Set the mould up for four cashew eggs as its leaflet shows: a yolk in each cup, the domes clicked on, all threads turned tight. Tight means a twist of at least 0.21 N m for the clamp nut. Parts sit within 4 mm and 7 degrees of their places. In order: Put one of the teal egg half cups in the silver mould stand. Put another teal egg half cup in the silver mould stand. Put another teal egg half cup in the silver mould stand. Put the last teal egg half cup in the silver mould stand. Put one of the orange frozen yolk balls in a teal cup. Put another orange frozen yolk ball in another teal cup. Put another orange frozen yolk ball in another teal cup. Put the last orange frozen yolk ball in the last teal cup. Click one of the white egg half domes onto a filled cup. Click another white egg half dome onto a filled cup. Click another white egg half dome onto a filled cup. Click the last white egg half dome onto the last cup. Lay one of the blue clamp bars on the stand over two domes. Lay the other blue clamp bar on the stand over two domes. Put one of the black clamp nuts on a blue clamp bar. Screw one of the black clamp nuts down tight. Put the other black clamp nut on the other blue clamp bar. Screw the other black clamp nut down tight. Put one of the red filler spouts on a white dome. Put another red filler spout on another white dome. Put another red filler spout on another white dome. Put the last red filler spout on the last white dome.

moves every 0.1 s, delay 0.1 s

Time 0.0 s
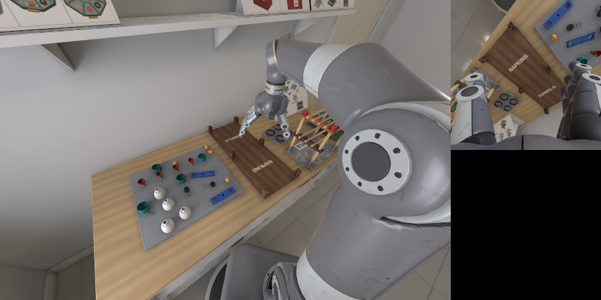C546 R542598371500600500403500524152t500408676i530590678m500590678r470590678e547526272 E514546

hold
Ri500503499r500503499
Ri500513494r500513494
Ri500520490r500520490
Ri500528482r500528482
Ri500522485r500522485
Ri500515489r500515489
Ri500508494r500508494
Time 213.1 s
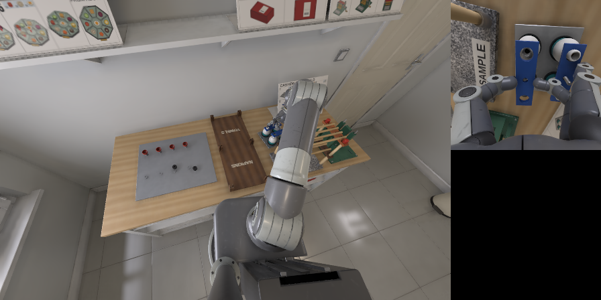C557 R599703420503600491458510590027t500472658i530604673m500523660r470626655e567579350 E495557

Ri500504497
R500500499
hold
R500501499
hold
R500502500
hold
R500501499
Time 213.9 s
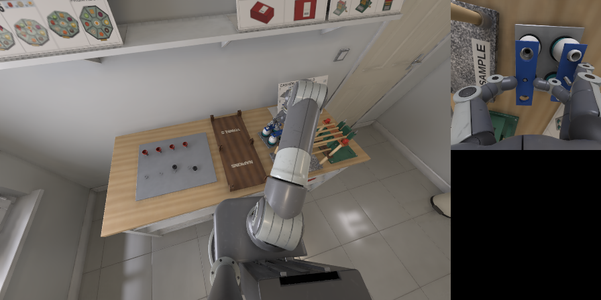C557 R599704420503600491458510590027t500472658i530605672m500523660r470626655e568579350 E495557

R499500499
hold
R499501500
R499502500
hold
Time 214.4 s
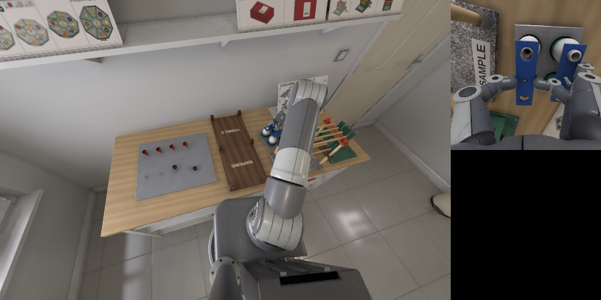C557 R599704420503600491458510590027t500472658i530605672m500523660r470626655e567579350 E495557

hold
R499501500
R499500500
hold
R499501500
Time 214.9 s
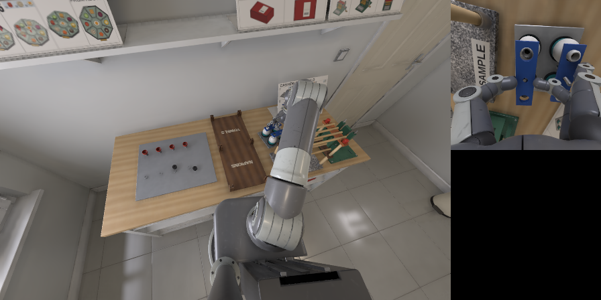C557 R599704420503600491458510590027t500472658i530605672m500523660r470626655e567579350 E495557

R500502500
hold
R500502500500500500500
R500502500501500501500
R500501500501500502500
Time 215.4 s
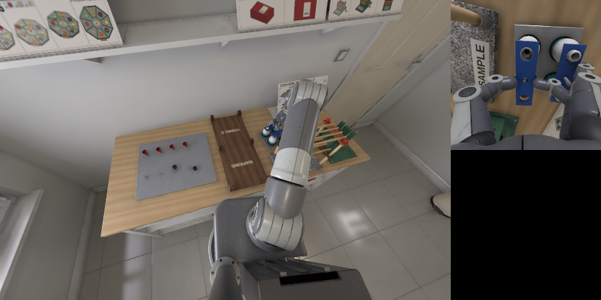C557 R599704420501600492458508591027t500472658i530605672m500523660r470626655e568579350 E495557

R500501500501500502500
Ri500504497
hold
R500501500
R500501500499499499500
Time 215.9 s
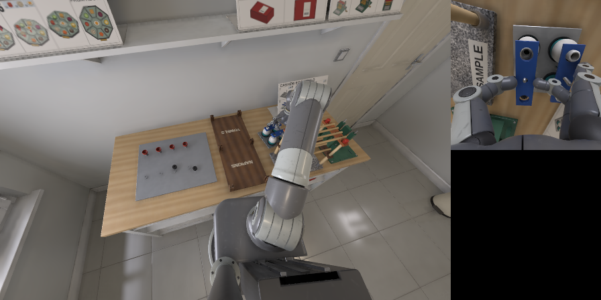C557 R599705420499600493458506591027t500472658i530604673m500523660r470626655e570579350 E495557

R500502500
hold
R500502500
R500502500500501500500
R500502499501501501500
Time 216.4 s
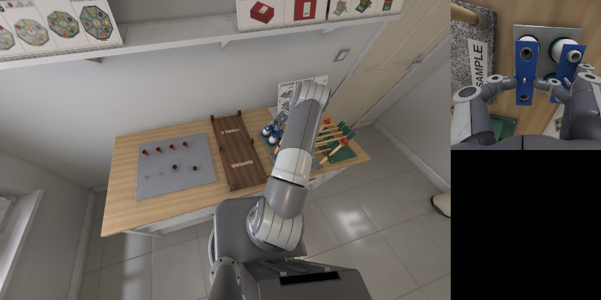C557 R599705420499600493458506591027t500472658i530605672m500523660r470626655e570579350 E495557

R500502499501500501500
hold
R500501500500499500500
hold
R500502500
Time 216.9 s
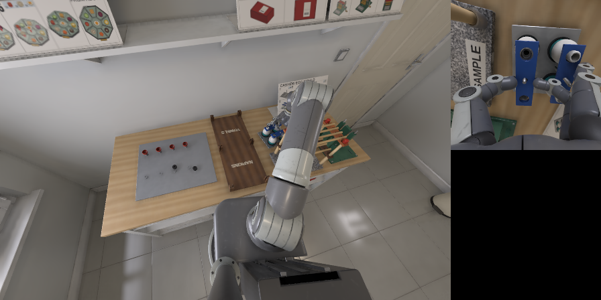C557 R599706420498600495458504590027t500472658i530605672m500523660r470626655e571579349 E495557

hold
R500502499
R500502499500500500500
R500502499501500500500
R501502500501500500500
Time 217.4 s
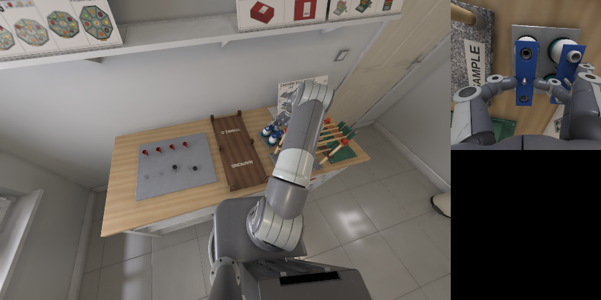C557 R599706420497600496458502591027t500472658i530605672m500523660r470626655e572579348 E495557

R501502500500501500500
R500502500500501500500
R500501499501500500500
R501501499501499501500
R501502500
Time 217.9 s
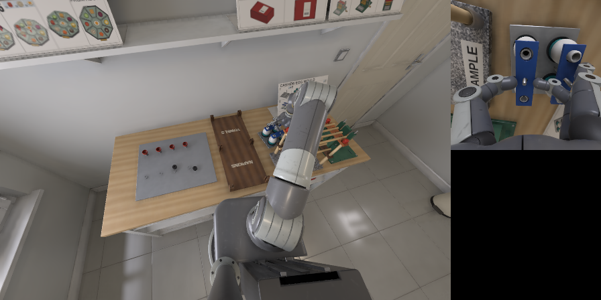C557 R599707420496600499458500591027t500472658i530606672m500523660r470626655e573578348 E495557

R500502500
hold
R500501499
R500502500500500500500
R500503500
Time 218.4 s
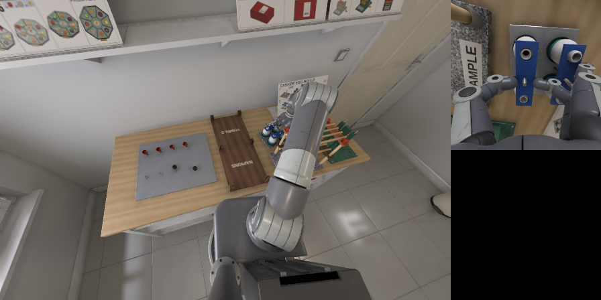C557 R599708420495600499458499591027t500472658i530606672m500523660r470626655e574579348 E495557

R500502500500500501500
R500502499500500501500
R500502499501500501500
hold
R500502500
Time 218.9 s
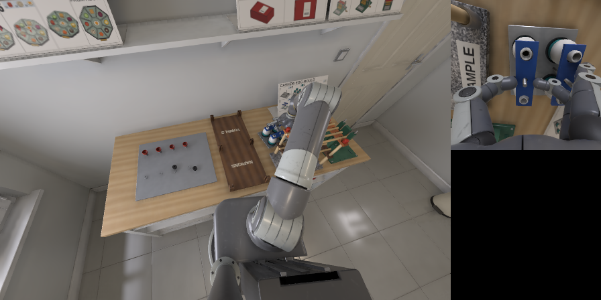C557 R599708420493600501458496591028t500472658i530606671m500523660r470626655e575579347 E495557

hold
R500502500
hold
hold
hold
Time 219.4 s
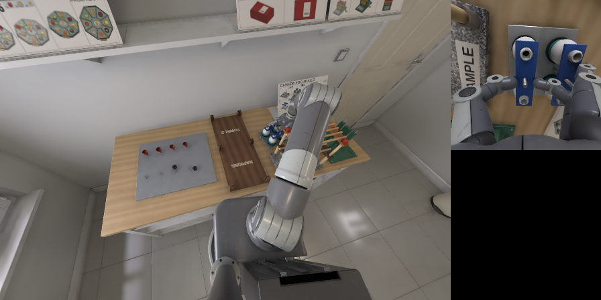C557 R599709420492600501458496591027t500472658i530606671m500523660r470626655e576579347 E495557

hold
hold
R500500500500500500500
hold
hold
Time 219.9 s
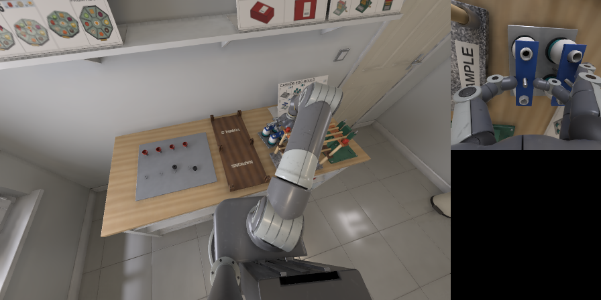C557 R599709420492600502459495591027t500472658i530606671m500523660r470626655e576579347 E495557

hold
hold
hold
hold
hold
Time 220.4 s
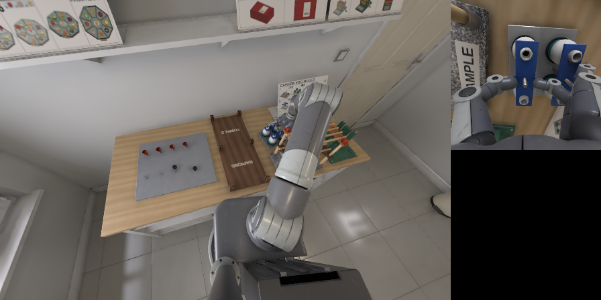C557 R599709420492600502458495591027t500472658i530606671m500523660r470626655e576579347 E495557

hold
hold
hold
Ri500502499m500486493
Rt500505498m500493497
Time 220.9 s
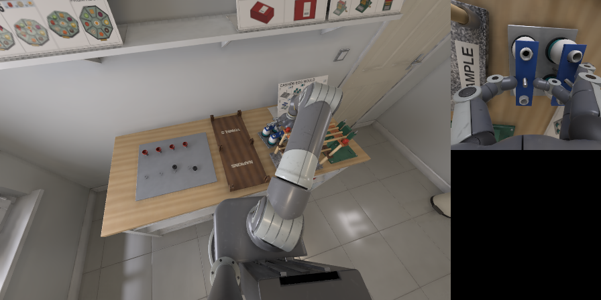C557 R599709420492600502458495591027t500472658i530606671m500523660r470626655e576579347 E495557

R500499500t500499500i500501500m500500501
R500498500t500498500i500498501m500502500
R500498500t500497500i500499501m500503500
R500498500t500495500i500504497m500505500
R500497500i500506496m500506500
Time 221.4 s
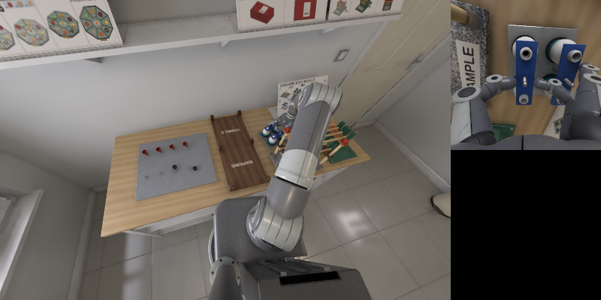C557 R599708420492600501458496591032t500470658i530607671m500526660r470626655e576578347 E495557

R500494500i500511492r500499501
R499489500t500499500i500512491
R499484500i500510492
R500481500i500507494r500499501
R500481500i500505496
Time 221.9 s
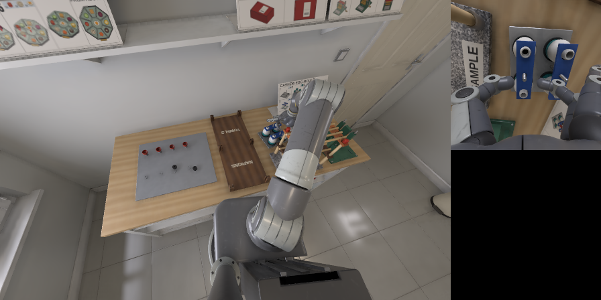C557 R599701420493600502458495591039t500467658i530621661m500530660r470625656e575574345 E495557

R500484499
R500491500
hold
Ri500501499
hold
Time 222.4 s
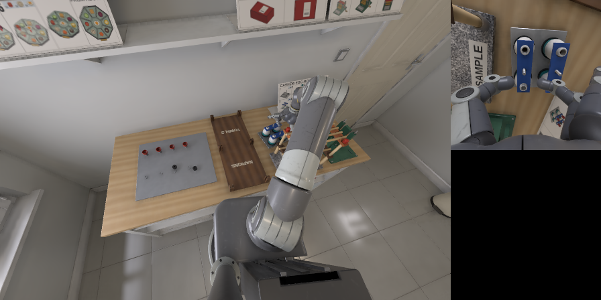C557 R599697420492600501458496591039t500467658i530625657m500530660r470625657e574572344 E495557

hold
Rt500494508m500507507
Rt500478517m500525517
Rt500456520m500546519
Rt500449512m500551510
Rt500460503
Rm500517498
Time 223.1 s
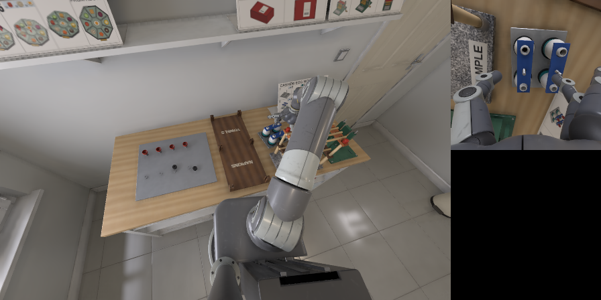C557 R599697420492600501458496591134t500422679i530625657m500580680r470625657e574572344 E495557

Rt500491497
hold
R499499500t500502499m500496500
R494498501t500511500m500488500
R486497503t500511500
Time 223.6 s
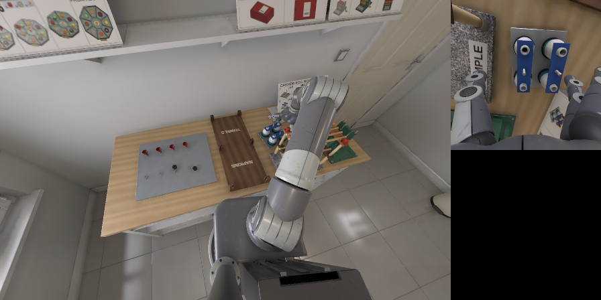C557 R599697420492600501458496591152t500410676i530625657m500588679r470625657e574571344 E495557

R476496505t500510499m500490499
R467494507500501499500t500508499m500490499
R460492508t500507500m500489500
R454492506t500506500m500488500
R452492504t500507500m500488500
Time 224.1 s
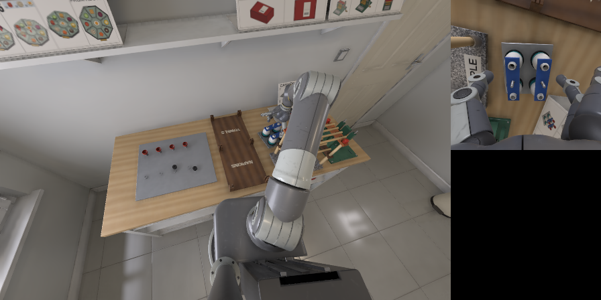C557 R582694423493600501459496591121t500425676i530625657m500569678r470625657e563567345 E495557

R452493501500501499500t500507499m500488500
R452495498t500508499m500488500
R451496496t500508499m500488500
R453497492499501500500t500508500m500488500
R454498489499501499500t500509500m500488500
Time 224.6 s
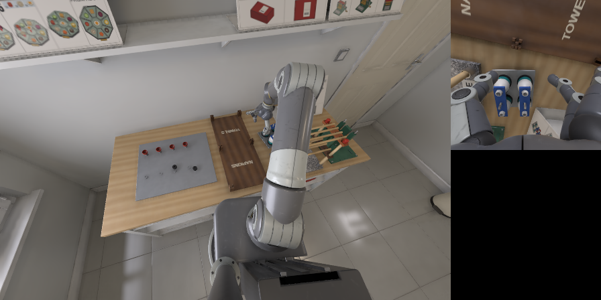C557 R555691423494600502460496592093t500435676i530625657m500552678r470625657e549560344 E495557

R454500486t500510500m500488500
R454501483t500510500m500488500
R456502480500501500500t500510500m500489500
R458503478t500511500m500495500
R458504475499501499500t500512500m500495500
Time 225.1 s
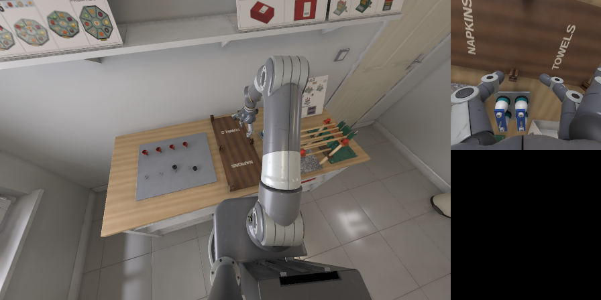C557 R530691413496600501462497593064t500448676i530625657m500535678r470625657e535554340 E495557

R459505474t500512500
R460506473t500512500m500498500
R461506472500501500500t500501500m500498500
R461505472t500504499i500497502m500492498r500498502
R460505472499501499500t500503500i500500499m500499500r500501500
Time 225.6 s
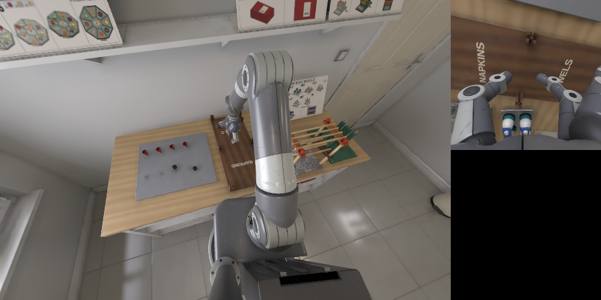C557 R507694399497600501464498593048t500460676i530625657m500531678r470625657e522550334 E495557

R460506472t500505500i500501499m500502500
R461506473t500504500m500504501
R461506472500500499500i500500501m500497499r500499501
R461506472500501499500t500507498i500495505m500486496r500496503
R460506472t500502500i500499501m500497500r500500499
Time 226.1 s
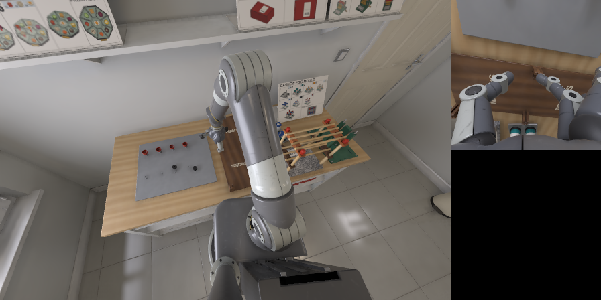C557 R485698383499600500465499594041t500465676i530625657m500529677r470624658e508549328 E495557

R461505473m500505501
R462506472499501500500i500502498r500503497
R461506472499501499500i500503497m500506501
R460506472
R463506474
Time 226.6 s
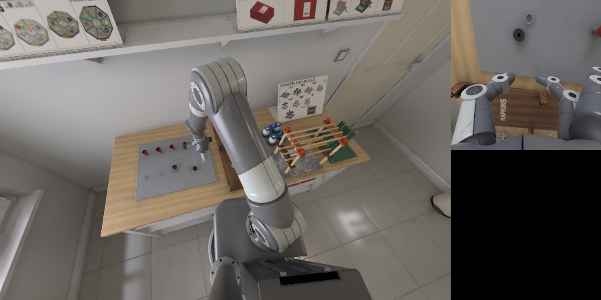C557 R463701368500600500467500594041t500466675i530622659m500531678r470625657e494551321 E495557

R472507480500501500500i500504496
R482509487
R491507494
R497502498
hold
